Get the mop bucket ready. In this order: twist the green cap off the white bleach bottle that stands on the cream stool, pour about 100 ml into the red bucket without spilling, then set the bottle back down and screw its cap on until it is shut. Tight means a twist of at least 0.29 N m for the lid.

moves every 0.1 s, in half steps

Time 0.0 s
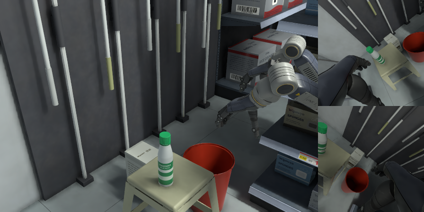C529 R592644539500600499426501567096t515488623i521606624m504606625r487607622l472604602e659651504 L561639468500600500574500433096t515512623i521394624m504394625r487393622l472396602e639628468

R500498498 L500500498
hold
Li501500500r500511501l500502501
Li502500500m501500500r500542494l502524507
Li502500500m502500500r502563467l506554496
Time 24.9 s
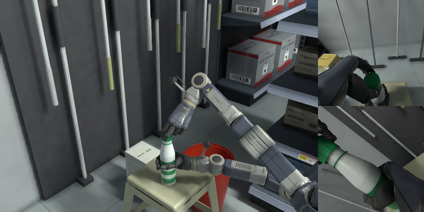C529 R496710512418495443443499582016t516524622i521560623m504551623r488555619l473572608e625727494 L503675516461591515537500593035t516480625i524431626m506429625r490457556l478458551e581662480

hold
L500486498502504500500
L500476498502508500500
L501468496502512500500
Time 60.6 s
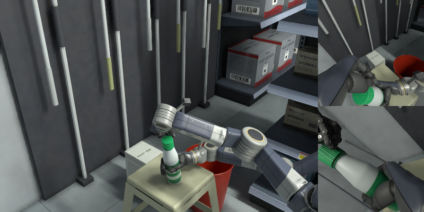C529 R502710505455502411411495545013t519523622i522557623m505544622r489555619l475567609e620718508 L508678516536590523553500415000t515445618i521458622m505457617r490457557l478458551e573659474

Li496513493
Lt504483490i497510494m499502501r499499498l500499498
Lt502490495i498507495m499498503
Lt501499501i500503497m499495505r500499498l500499498
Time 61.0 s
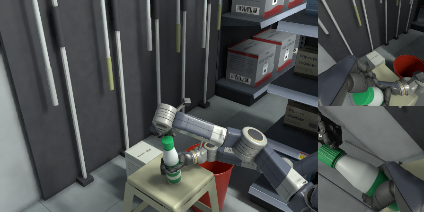C529 R502710505455502411411495545013t519523622i522557623m505545622r489555619l475567609e620718508 L508678516536590523553501415000t514442617i523458622m504456619r490456555l478457550e573659474

Lt500509505i501498499m500492505r500499498l500499498
Lt498515508i502495501m500491506r500499499l500500499
Lm500492505r500501502l501501502
Li501498500r500502504l501502504
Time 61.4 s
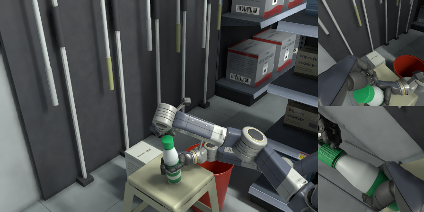C529 R503710505455501411411495545013t519523622i522557623m505545622r489555619l475567609e620718508 L508678516536590523553501415000t516443621i525453622m504453622r490457555l478458550e573659474

Lm500494503r500502504l501502505
Li501499500r500501503
Rt502537488i498479492l501499499 Lt496513504r500500502
Li501499501r500500502l501500501
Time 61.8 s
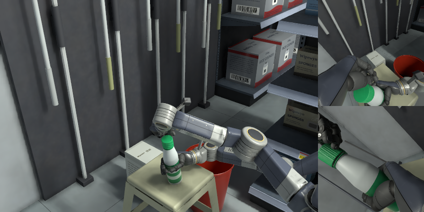C529 R503710505455501411411495545013t518523622i519557623m505545622r489555619l475566609e620718508 L508678516536590523553501415000t516444621i526453622m505452622r490458559l478459554e573659474

Lt496514503i501500500m499494503
Rt504537488i502481494l501501500 L504492499t496517504i503494502m500488504r500501502l500500502
L506484501t495537506i505477504m498474505r500500502l500500503
Ri500479492 L504478501t495542505i502464502m498469503r500499503
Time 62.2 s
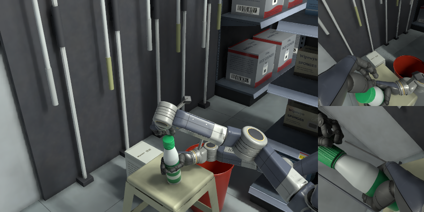C529 R503710505455501411411495545014t519523622i524558624m505545622r489555619l475567608e620718508 L509676516536590523553500415014t514465626i530438625m503434627r490459562l478460556e573658474

Ri496475489m500499500l501501500 L502476498t498533501i499472500m501478500r500500503
R504492503498502502500 L503478496500492500500t499527497i497484499m502487499l500500502
R504492501497504504500 L502484498500486500500t501515497i498494500
R502492498497504504500i499480493m500498499 L504492499500478500500t501504499i498498500r500501501l500501501
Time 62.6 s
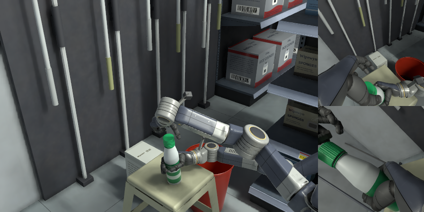C529 R503710506453498412412495547013t518523622i520557623m505545623r489555620l475567608e621719507 L508672515534590526560500420065t513496624i527416625m505416626r490459565l478460559e574657474

R502492500497506504500 L505496497500472500500t501497500i498499500m501499499r500501501
R502492502497506506500i501481493 L505498497500474502500i498500500r500501501
R502496500495504503500i503481494l498501501 L503498496500478502500t501497500l501501501
R500494500495504503500i501480492 L502498498500480500500
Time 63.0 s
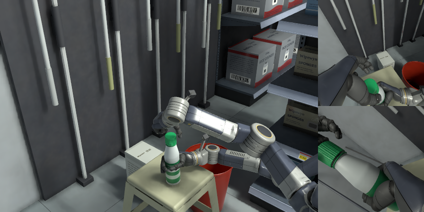C529 R502709506450494414414494551014t518523622i524558624m505545623r489555619l474569609e622721505 L508672515528590532574501433061t514492624i525415625m506415625r490460566l479461559e580659478

R502494500497506504500i497477490 L502498498500480500500
R502494502497506504500i494476489l500498500 L503498496500480500500t501499500i499500501e520504512
R502496502498506502500 L503498496500480500500
R502498500498504502500i498481493l503497499 L503498496500480500500
